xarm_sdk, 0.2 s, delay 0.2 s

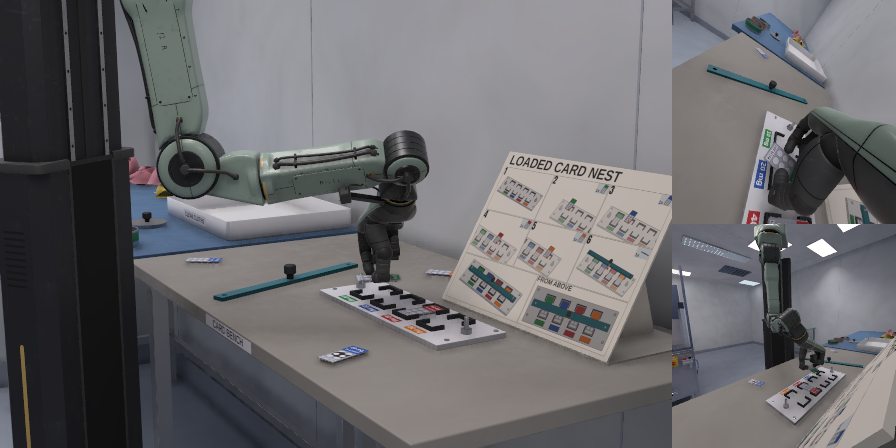R 356 232 906, 0 0 -100, -58 81 0, 16, tips 22 31 129, 23 79 130, 8 53 78, -13 51 69. Base. Camera 976 -1319 1326, -40 90 -19, 91 41 -1
arm.set_servo_cartesian([356.0, 231.6, 906.5, 179.8, 0.0, -144.4])
arm.set_gripper_position(116)
arm.move_thumb(22.2, 31.4, 129.0)
arm.move_index(23.5, 79.3, 130.0)
arm.move_middle(8.2, 53.1, 77.6)
arm.move_ring(-13.3, 50.7, 68.9)
base.move(0.0, 0.0, 0.0)

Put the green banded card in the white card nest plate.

arm.set_servo_cartesian([327.8, 297.8, 894.3, 179.1, -0.2, -121.0])
arm.set_gripper_position(91)
arm.move_thumb(23.2, 33.4, 127.0)
arm.move_index(24.0, 75.6, 128.5)
arm.move_middle(8.2, 53.1, 77.5)
arm.move_ring(-13.2, 49.9, 69.3)
